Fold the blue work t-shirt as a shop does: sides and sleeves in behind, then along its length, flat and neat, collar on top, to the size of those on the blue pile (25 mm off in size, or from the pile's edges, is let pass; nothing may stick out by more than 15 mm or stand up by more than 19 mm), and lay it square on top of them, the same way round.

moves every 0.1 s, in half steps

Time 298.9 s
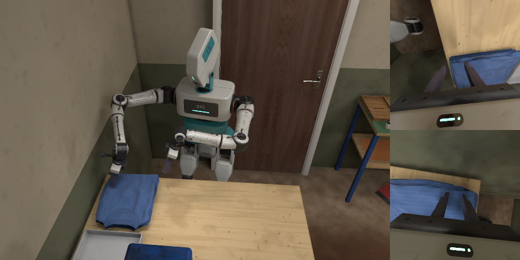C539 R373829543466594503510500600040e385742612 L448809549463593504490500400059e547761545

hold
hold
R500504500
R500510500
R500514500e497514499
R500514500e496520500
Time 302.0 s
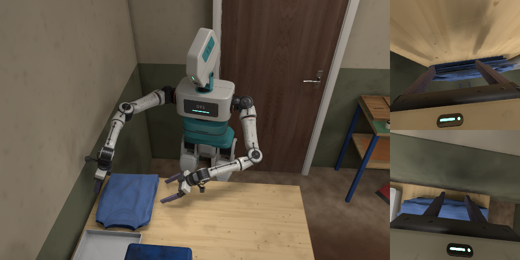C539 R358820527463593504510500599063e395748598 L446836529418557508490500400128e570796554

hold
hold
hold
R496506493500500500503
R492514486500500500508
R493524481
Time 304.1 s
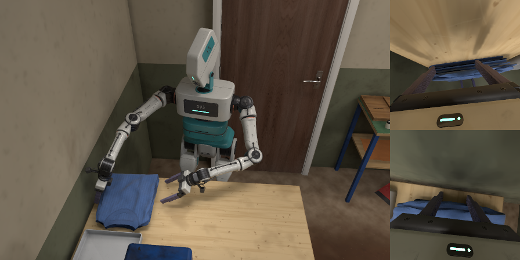C539 R357834522463593504510500599074e404760590 L446836529418557508490500400128e570796554

R506492499
R509492499e495484503
R511494498
R509494499
R512494500
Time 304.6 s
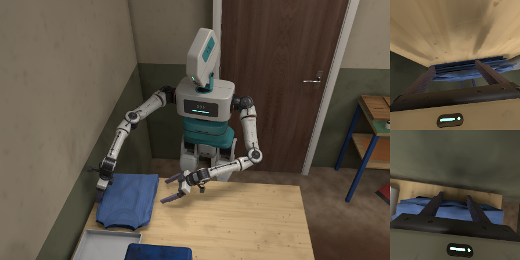C539 R359832522463593504510500599074e403757591 L446836529418557508490500400128e570796554

R510494501
R509496499
R508498498
R506498499
hold
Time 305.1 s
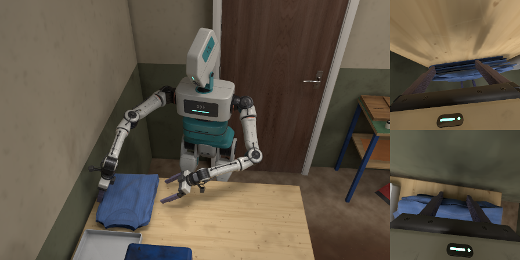C539 R362831521463593504510500599074e403755591 L446836529418557508490500400128e570796554

hold
hold
R487496501
R478490502
R483482503
R494476501
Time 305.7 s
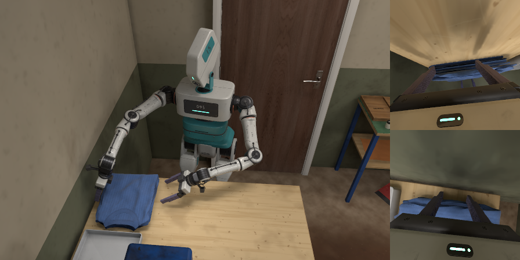C539 R358829522463593504510500599074e403755591 L446836529419557508490500400128e570796554

R502466499
R506462499
R512466500499500498500
R518472499501500497497
R525478499501500497500
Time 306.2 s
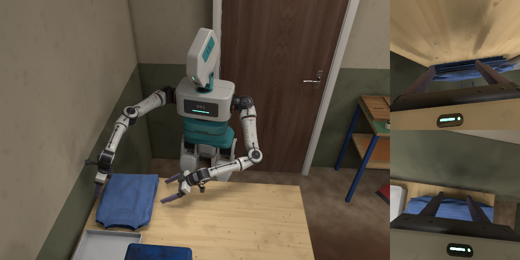C539 R361820522464593504510500600074e402750592 L446836529418557508490500400128e570796554

R534482499501500497500
R532488500500500496500
R530492499e499486503
R519498500e499488503
R509500499
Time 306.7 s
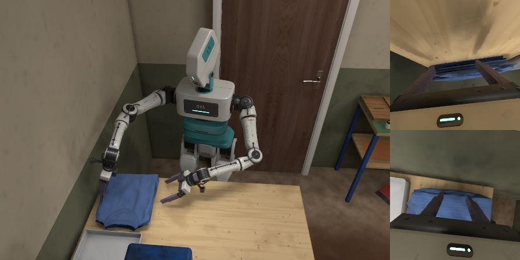C539 R368817521466594503510500600071e401746593 L446836529418557508490500400128e570796554

hold
hold
R510498501499500498497 L498498497500500500493
R522496501500500496496 L494498494500500500484
R531496501499500494500 L492496491
